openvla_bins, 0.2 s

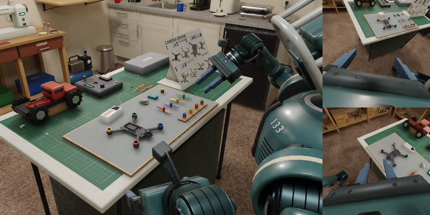R 145 -77 938, -76 63 16, -41 -66 63, 39. L -3 164 541, -28 14 95, 94 -14 30, 110. Base. Camera 674, 1 -87 -48

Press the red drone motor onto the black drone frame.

120 131 156 122 155 140 84 128 128 128 128 128 128 255 128 128 128
